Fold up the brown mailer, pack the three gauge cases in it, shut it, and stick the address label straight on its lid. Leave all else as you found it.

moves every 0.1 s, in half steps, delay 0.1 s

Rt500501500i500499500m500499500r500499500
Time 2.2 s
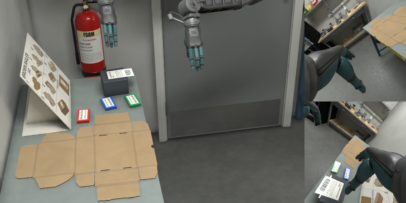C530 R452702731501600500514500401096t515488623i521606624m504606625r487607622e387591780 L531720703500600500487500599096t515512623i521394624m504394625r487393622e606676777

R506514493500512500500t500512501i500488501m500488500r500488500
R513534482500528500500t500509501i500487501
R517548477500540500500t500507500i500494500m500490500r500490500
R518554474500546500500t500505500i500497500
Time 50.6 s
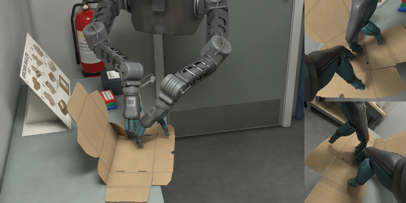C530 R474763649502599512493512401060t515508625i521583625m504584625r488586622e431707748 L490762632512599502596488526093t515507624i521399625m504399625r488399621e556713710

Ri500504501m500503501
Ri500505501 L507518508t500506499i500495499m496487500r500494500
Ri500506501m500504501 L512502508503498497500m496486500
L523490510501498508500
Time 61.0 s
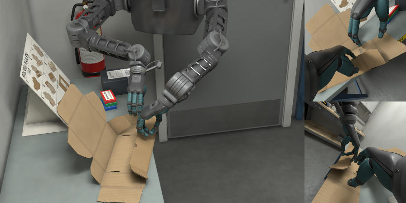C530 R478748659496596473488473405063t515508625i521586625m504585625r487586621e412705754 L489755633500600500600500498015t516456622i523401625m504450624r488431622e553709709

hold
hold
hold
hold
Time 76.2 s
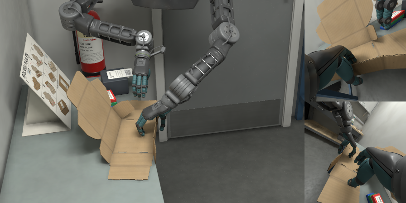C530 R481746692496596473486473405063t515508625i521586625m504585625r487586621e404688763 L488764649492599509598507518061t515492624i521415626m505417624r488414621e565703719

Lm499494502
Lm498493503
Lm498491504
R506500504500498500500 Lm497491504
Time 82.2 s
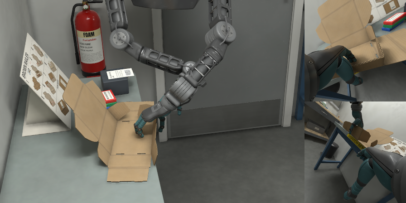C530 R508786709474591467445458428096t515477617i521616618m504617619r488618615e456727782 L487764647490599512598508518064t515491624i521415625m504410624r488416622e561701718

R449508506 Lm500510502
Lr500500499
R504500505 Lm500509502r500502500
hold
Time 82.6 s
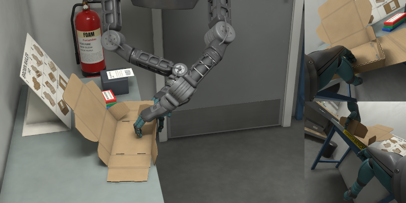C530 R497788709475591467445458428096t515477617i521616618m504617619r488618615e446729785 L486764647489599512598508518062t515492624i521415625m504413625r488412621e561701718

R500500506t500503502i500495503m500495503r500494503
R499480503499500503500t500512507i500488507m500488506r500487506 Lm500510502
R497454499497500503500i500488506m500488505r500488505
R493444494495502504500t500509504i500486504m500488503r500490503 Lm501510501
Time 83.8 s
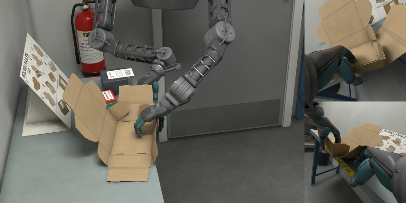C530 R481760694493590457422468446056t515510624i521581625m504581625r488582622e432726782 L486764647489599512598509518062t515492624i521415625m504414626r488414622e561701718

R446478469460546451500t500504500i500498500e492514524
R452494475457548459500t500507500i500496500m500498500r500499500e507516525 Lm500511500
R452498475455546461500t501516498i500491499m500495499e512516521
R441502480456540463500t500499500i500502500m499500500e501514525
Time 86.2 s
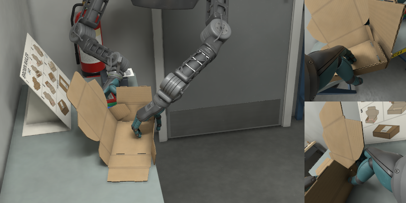C530 R452754675542550424409521464053t516515625i521582625m504582625r488582622e408725798 L485763647503599511598495518060t515492624i521415625m505418624r488414622e557698716

R548502501500512504500t501498500i500498500 L515536518503500458500m500506502
R538502499499516503500 L515538518503500458500m499500502
R525504497501520502500 L517542517503500458500t500499500m499496501
R518504496501524502500t501499500i500497500 L522542518502500465500i500498502m499494501
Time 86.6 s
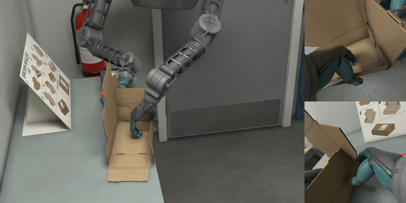C530 R459753673533550420406518473055t516512624i521582625m504582625r488582622e417728794 L483762647523597511595475519056t515492624i521416624m504426626r488415622e547692715

R518502496501526502500m500498500 L527544520503500473500m500492501
R518502496501532504500t502501501 Lt501494501i499496503m500491501r500497500
R518500496502540510500t503504501m500499500r500495500 Lt502493501i499495502m500490500
R519498495503544514500t505510501i499495500m500497500e581488448 Lt502491501i499494502m500489500
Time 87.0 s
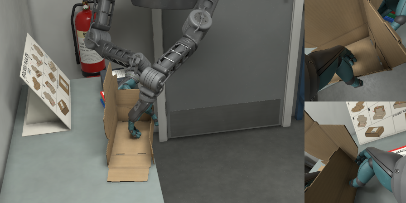C530 R460753673516551416402517491058t510509623i521582625m504583625r488582622e427729790 L483761647531594510593467519062t514497624i522418624m504423626r488415622e538687716

R517496494504546516500t507517499i499492499m500496499e575476439 Lt503490501i499493502m500490500r500501500
R509498495502534512500t509520499i499489499m500496499r500499500e554476450 Lt503490501m500491501
Rt511514500i500491499m500498500
Rt511509500m500498500r500498500 Lt503492500i500494500m501493500
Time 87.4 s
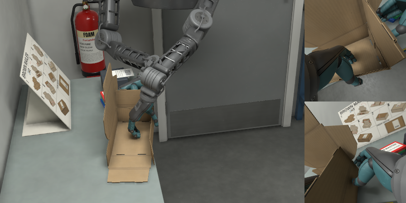C530 R462753674489554416402507518046t504518622i520581625m504579624r488577622e439727782 L483760646531594510593468519062t514492625i521416626m504415625r488414622e538687716

Rt511503501i500495499m500500501
R495500493499506503500t511502501i500495500 Lt504496500i500491500m501490500r500497500
R496496495500510513500t511500502i500497500m500502500r500501500e511482472 L524544525t503498501i499490501
R497492499504516526500t511496502i500501500m500503500r500505500e514466452 L524538525t503498501m500490501
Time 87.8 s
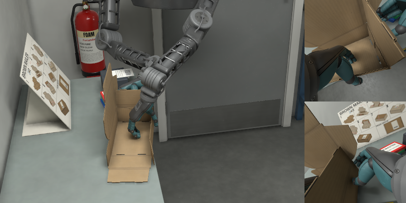C530 R462753674487554417402506520046t504518622i521579625m504578625r488575622e440726781 L483761646531594510593467519062t515491624i521415625m504414624r488413622e538687716

R500490500506520534500t511493502i500504500m500504500r500508500e525456441 L522538524t503499501i500490500
R502488499506522534500t511494502m500504500r500507500e535450440 Lt502500500i501490499
R503488497508522533500t514494502e545448444 Lt500498500i501492499m500498501r500502500
R505490496510522533500t516495502e559452452 Lt499493500i501498500m500502501
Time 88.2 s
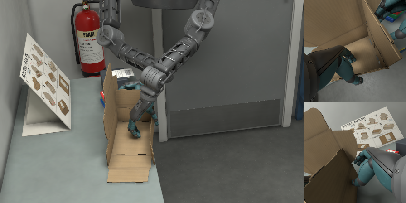C530 R462751675464553423407482531055t503513623i521583625m504583625r488583622e443719771 L484760646533594510592466519065t517491625i520413626m504410625r488412622e540687716

R504490494512518532500t519495502e563460468 Lt499487499i501501500m500504500
R503488492514512531500t521496501 Lt500490499i501500500
R500486489518504530500t522496501 Lt500495499i501499500m500501500
R501484487521498528500t521497500i502501500 Lt501500500i502498500
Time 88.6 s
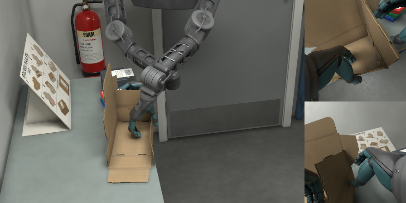C530 R463749675446551433416457535058t508511624i519583625m504584625r488584622e454712765 L484760647533594510592466519058t515486624i519412625m504414625r488413622e540687716

R503482486521494528500t521497500 Lt501502501i502497501m500498501
R508482486520494531500t519498500 Lt501502500
R511480485518494532500i505502500 Lt501501500
R515478484516492532500 Lt501501500i504496501
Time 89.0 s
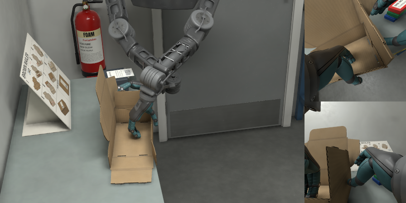C530 R463749674439551439425438524059t516509624i517582625m504584625r488584622e458710763 L484760646533594510592466520062t514489624i517412625m504413625r488413622e539687716

R513480482517486528500t514500500i506503500 Lt501501500m500498500
R508488482522480518500t513501500i505502500 L520540525507502489500t501497500i504498500m500501500r500505500
R508490482522476513500t504503500i503499500m500499500 L520542525505502492500
R507492480522472513500t500509500i502495500m500498500 L523540526507504495500r500503500
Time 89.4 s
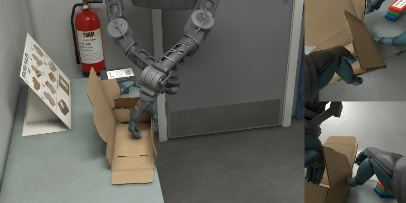C530 R464746672436549441436423506061t518508625i519584625m504584625r488584622e456709762 L484760646533594510592466521062t515490624i516413625m503414625r488415622e540687716

R510494481523472515500t499516499i501491500m500496500e449506502 L524540525506504498500t500498500i504497501
R508498486523474515500t502502500i501500500m500501500e456508508 L524540523506502498500t500498500i504499501m501501500r500501500
R503502490520474514500i500504500m500502500 L523540521506502500500t500505500m501497500r500494500
R503502490518472513500t506497500i500505500 L521540522508504499500t500507500i504499501m501497501
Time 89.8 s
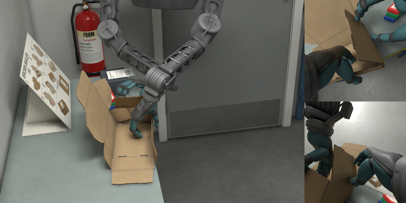C530 R466745668443554438447418477054t510512624i521580625m504582625r488584622e445710763 L485761646526596510594472520059t515488624i517413624m504415624r488418622e546691715

R501506491517470504500t508498500i500503500e444508515 L521538522507504497500m500496501
R498506490518470496500i501502500e439508519 L519538523506502498500i505498502m500495502
R496508491520470490500t510499501 L519538523506502500500i504498502
R500506487520468490500t510500501 L519538521507502497500m501495502
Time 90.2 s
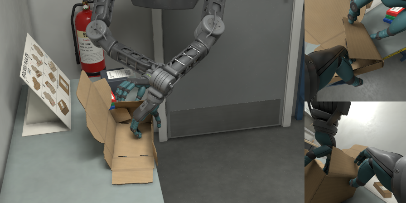C530 R466744666456562435455422456060t510509623i520585625m504583625r488584622e432711765 L485762646519598510596479520066t515494624i519413625m504414624r488412622e550693715

R500508487520468490500t511501501i501499501 L517538522506504493500i504498501m501495502
R501508487521470492500t512502501 L515538522i505498500
R501508487519472495500t513503501i501498500 Lm500494502
R502510489516476496500t513505501i501497500
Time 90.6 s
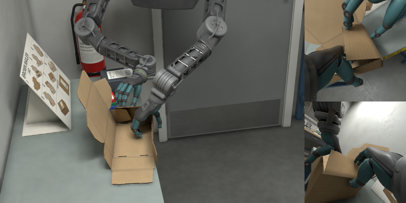C530 R466745663475574438464433435063t511506624i521586626m504583625r488584622e420708767 L486762646516598510596482520067t515495624i521413626m504414624r488412622e552694715

R505512492509484496500t514507501 Lm500493502
R507512495t513509501 Lm500493503
Rt513511500i502497500 Li503497501m500492503
Rt513512500 Lt502500501
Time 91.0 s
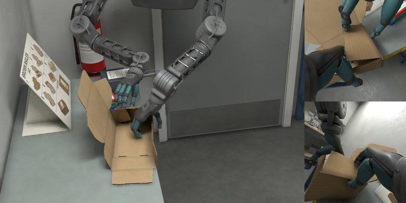C530 R466745662481578440469437429066t513504624i520585625m504583625r488584622e414706768 L486762646516598511597482519067t514495624i522412625m504414624r488412622e552694715

Rt513514500i503496500 Lt502495501i501502500m500499503r500504500
R511512507496500500500t513515500 Lt501494500i499505499m500504501r500505500
R514510520490502502500t513516500e505506502 L512538525t501497500i499502500m500505501r500505500
R516510530486504503500t513516500i501495501 Lt500497500i499505500r500503500
R515506533486506503500t510513500i500495501 L516536526t500495500i500503500m501501501
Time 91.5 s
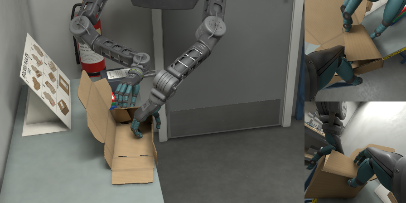C530 R466745664480575438470435431061t517509624i523585625m504583625r488584622e414706769 L485762646516598511597482519060t515490624i521414625m503416624r488417622e552694715

R513506534486512503500t505509499 L518536525t501478497i500513499m501504500
R514504531484520502500t501503500i499497500 L518536525t503463491i501523497m501510499
R518506530480530503500t495497500 L520536525t500505500i501504501m500500501
R517504523477542502500t491491500i499499499 L517532522t501513501i501496501
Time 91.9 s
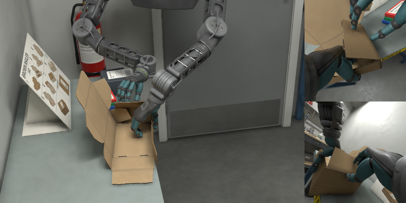C530 R468745669472567431465426442047t526521624i522581626m504583625r488584622e418710770 L485762648517598511596481519038t514476623i520424624m504422623r488418621e553695716

R515504518476546498500t491491500e596520483 L512526519t501517501m500493502r500504502
R513504518474544495500i499502499e595512486 L513518517t500507501i501491501m500492503e497494497
R505504519472538487500 L512502515t500501501i501491501m500492503r501506502
R498506522468532478500i500502500 L511486511t500498500m501492502
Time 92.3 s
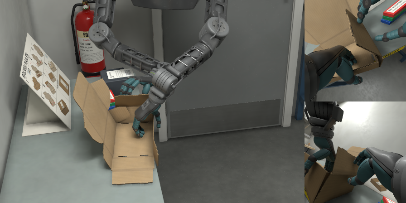C530 R470745673451555432450419470056t516511624i521580625m504583625r488584622e437715768 L486762648518598510596480519052t515489624i521423625m504422624r487416621e555695715

R492508518466526472500i500502500 L501480504504500500500i500499500r500501500
R488508513465520470500 L494482489501500508500i499502500m501500500r500499499
R485508512465514468500i500502501 L492494479500500513500m500503499r500498499
R485512512463510465500 L490506478500500517500m499504499
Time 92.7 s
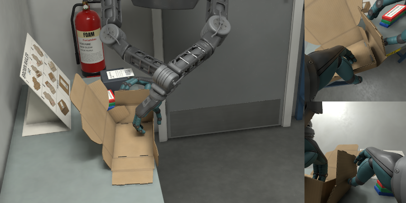C530 R469746677448549430431428501058t515511624i521583625m504583625r488584622e447717769 L487759649517598512596481518056t515487624i521418626m505415626r488420622e556693714

R483514513466510461500i501500500 L490516485499500515500
R484514508470510460500i500499500e492506507 L495520491499500509500m500501500
R481514505479508456500e474498499 L498522494
R477512502488506451500e459496498 L499524498
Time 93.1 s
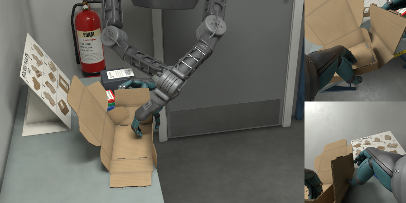C530 R466748679455544422415453523058t515510624i521583625m504583625r488584622e447720772 L485761645507599512598491518054t515487624i521419626m504419625r488419622e551693715

R479512501491504454500e462502506 L498524501
R486512503495502463500e477512517 L503532501
R493508503498500477500e489514517 L508532503i500498500m499494502
R497504503 L511532507m499492502
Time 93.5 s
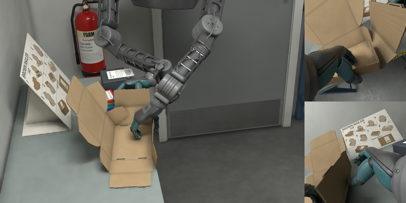C530 R462751679468551420405485528058t515510624i521583626m504583625r488584622e440721774 L483763644505599511598493518049t515488624i522422625m505425623r488420621e547692716

Li499495501m499491503
Li499494501m498489503r499497501
Lm498488503
Li498493501m498487504r499496501
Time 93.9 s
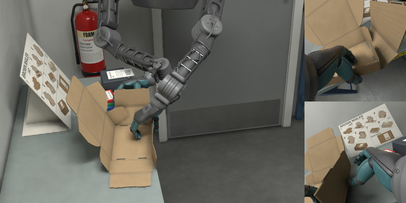C530 R462751679470552420405489528058t515511624i521583626m504583625r488584622e439722775 L483763644504599511598494518049t515488624i522423625m505425623r488421621e547693716

R498500501 Lt500499500i498492501m498486504
R497500499 Li498491501m498485504
Lm498485504r499496501
R498500501 L511532511503498492500i499493500m499485504
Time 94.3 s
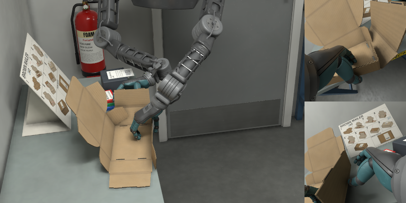C530 R462751679470552420405489528058t515511624i521583626m504583625r488584622e439722775 L483763643504599510598495518051t515487624i521421625m504422624r488418622e548693716

R499500503 Li499493500m499485504
Li499493500m499484504r499498500
R500500506 Lt500501500
R503500514 L511532517m498483504r499499500
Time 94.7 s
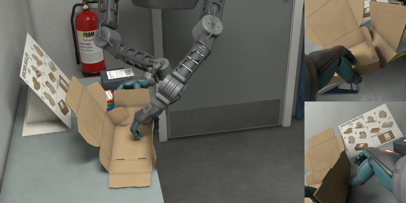C530 R462751678470552420405489528058t515511624i521583626m504583625r488584622e439722774 L483763643503599510598495518052t515487624i520418625m504422624r488418622e548693716

R504500522e502514516 L511532524m498482504
R505500526e503516520 L510532533i500496500m498482504
R506502528e505516519 L509532541i501498500r501502500
R507502529e504514518 L509532546i501502500
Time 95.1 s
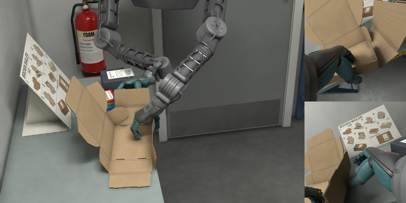C530 R462751681470552420405489528058t515511624i521583626m504583625r488584622e439724777 L484763644503600509598495519056t515487624i520415626m503419624r487417622e553696716

R506502528e504512516 L508534550i501505500m503487504
R501502521 L506536551m504490504
R500502511 L508536548i500503500m505494503
Lm506497503
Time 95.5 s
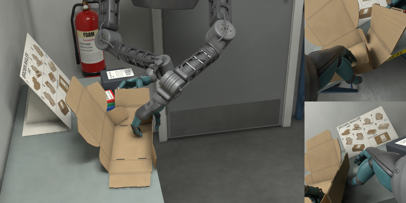C530 R464750685470552420405489528058t515510624i521583626m504583625r488584622e440726781 L485763649503600508598496520059t515488624i521418626m499410626r487418622e562700717

Lm507501503
Lm507503503
Lm505505502
Lm506506502
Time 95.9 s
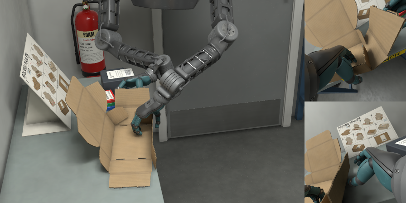C530 R463750685470552420405489528058t515510624i521583626m504583625r488584622e440726781 L485762650502600508598496520059t515488624i521419626m502410627r488418622e564701718

Lm505507501
R502504512 L510536526m505508501
R503506514 Lm504508501
R503506514 Lm502507502
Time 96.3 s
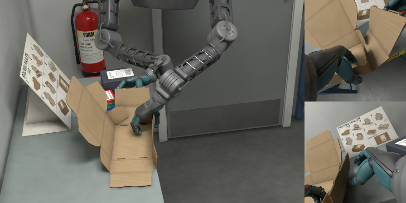C530 R463750685470552420405489528058t515510624i521583626m504583625r488584622e440726781 L484763651502600508598496520056t515488624i521419626m505415625r488418622e563701718

R503504507
Lm501503503
Lt500499500
Rt500497500i500503500m500503500r500502500
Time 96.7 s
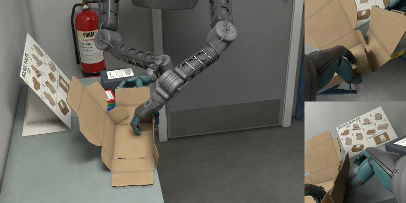C530 R463751686470552420405489528058t515510624i521583626m504583625r488584622e440727781 L484763652503600509598496519054t515488624i521419626m507420625r488418622e563701718

Rt500485500i500514500m500514500r500514500 L515522518m500502502
Rt500484500i500515500m500515500r500514500 L515506518
Rr500511500 L514498508505500496500m499501502
Re505506507 L508492488501498504500t500501500m499501501
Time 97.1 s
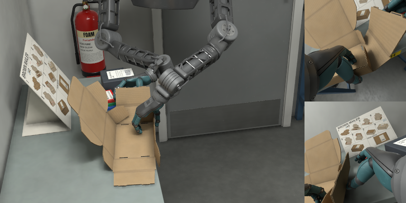C530 R464751687470552420405489528087t515496625i521598626m504597625r488597622e440727781 L485762653504599510598494519053t515487624i521419626m507420627r488418622e564700717

R499502498501496497500 L502492465499498513500m498501500
R499504496503492492500e496510518 L497498448497498520500m498499499
R496506495505488492500 L497508448497498520500m498498498
R497508497503488492500 L498516460496498517500
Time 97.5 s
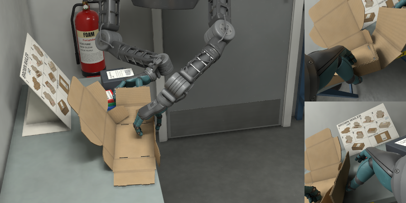C530 R464751686474554420404491525090t515494624i521599626m504599625r488600622e440728783 L485761646495599509598503520053t515488624i521419626m505420627r488418622e560699717

R497506497503488492500 L499522475498498511500m500499499
R496508495505486492500 L500526489500498504500
R491508488503486492500 L499528498
R485506482501488491500 L503536503
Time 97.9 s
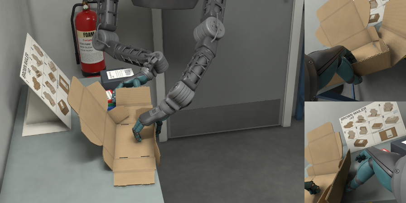C530 R463753685487558420401497514090t515494624i521599626m504599625r488600622e435729786 L484765640485599508597514521053t515488624i521419626m505421623r488418622e550695716

R477506474501488491500 L507538508t500499500m498496503r500499500e458482503
R472506470499486492500 L509538514m498495504e472490504
R467506470498488488500 L511538517t500498500m498494504
R467504470496490484500t500501500 Lm497493505r499498500
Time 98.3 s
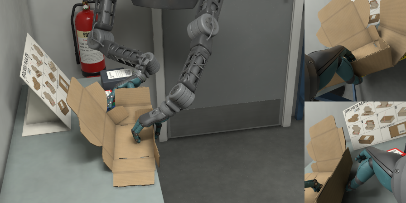C530 R459754678499558419400504504090t515494624i521599626m504599625r488600622e430728787 L483765638482598506596517520053t515489624i521419625m505423622r488419621e543691716

R468500472496484484500 Lt500497500m497492505
R473500474498476488500t501501500 Lm497491506
R479502478499468492500 Li500499500m496490506
R486502480498462494500e442484511 Lt499497500m496489506
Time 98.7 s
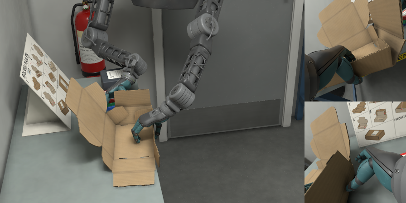C530 R454754672514556418401513493090t514494624i521599626m504599625r488600622e423727788 L483765638481598505596517520053t515489624i521419625m505423622r487418621e543691716

R497500486497470497500t502501501 Lm496488507r500501500
R512500493496486500500 Lt500496500m495487507
R528500496496498500500t502502501 Lm495486507
R534502500496504501500t502501500
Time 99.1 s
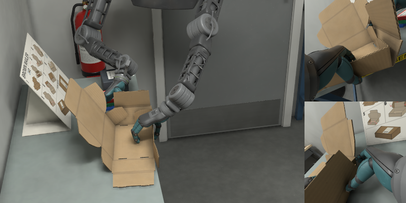C530 R455754668531553421405515472090t514494625i521600626m504599625r488600622e415725790 L483765638481598505596517520053t514488624i521418625m504422623r487418621e543691716

R535502502494506502500m500499500r500494500 Lm497487506
R535500502494506502500t501504501i500496501m500498500 Lm497487506
R528502500496508501500t500508501i500493501m500497500
R521502499498510501500t500505501i500493501 Lt501496500
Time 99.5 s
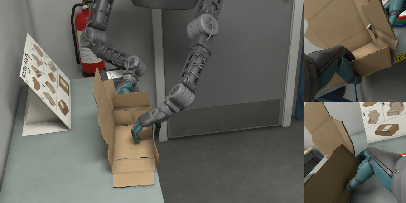C530 R461754668527550418404512476088t515498625i521603625m504598625r488594622e421727788 L483765638481598505596517520053t514488624i521418625m504422623r487418621e543691716

R518502496500512500500t501502500i500494501m500498500 Lm497486506
R514502492500512500500t501498500i500495501
R513502495499508498500t501497500i500496502m499497501
Rt502496500
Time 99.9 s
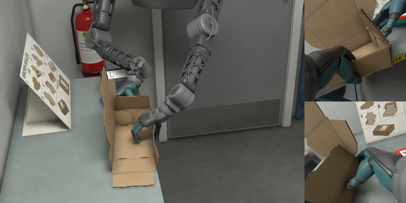C530 R463754666520550416402512484088t513499625i521603624m505601625r488594622e427727785 L483765638481598505596517520053t514488624i521418625m504422623r487418621e543691716

Rt503499500 Lt502496500m497486506
Rt503506501i500490502m500493500
Rt503517502i500485503m500490500
R509502496502504499500t503527501i500480503m500487500e510494488 L515538522m498485506e508518505
R511502494501512497500t504523502i500482503m500489501e523494481 L516540526
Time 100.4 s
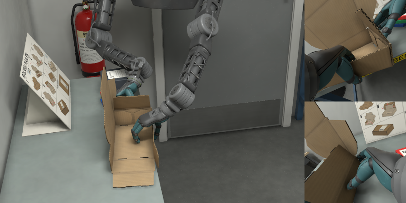C530 R463754666519550415402512485088t512499626i521603625m504601625r488594622e428727785 L483765638481598505596517520053t515488624i521418625m504422623r487418621e543691716

R514502491499516498500t505515501i499486502 L516540530
R514502491499518498500t507505501i500491502m500494500 L515542535t502497500
R511502494503520501500t508502501i500493501m500496500 L509544535m500490505
R510500498505524502500t509500501i500495501 Lt501500500m501494504
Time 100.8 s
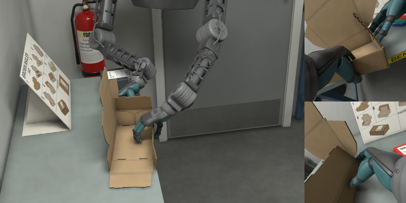C530 R463754665511550414401513495075t506507626i521597626m505597626r488594622e432726782 L485765638481598503596517522054t516485624i521418625m500413625r487418621e553698717

R511498500506528504500t509498501i499497500m499498500e548482463 Lt500502500m503496504
R511498502505530507500t510497500r500499500e541472457 L507542529m504498505
R509498501505530509500t510493500i500499500m500501500e540468453 Lt499502500m504499505
R506500500505528509500t510492500e540464453 Lm505501505
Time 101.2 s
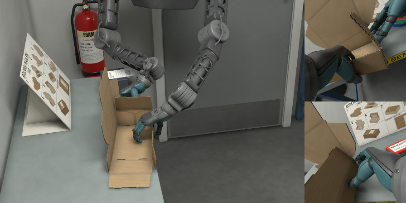C530 R465753667495554416401510512072t505508626i521595626m504595626r488594622e439724777 L485765638481598503596518522056t516486624i521418625m499412626r487419621e554699717

R501500497504522505500t511485499i500505499m500504500r500506500 Lm506502504
Rt513482498i500504499m500504500 Lm506504503
Rt516481497 Lm506505503
Rt519480497 Lm506505503
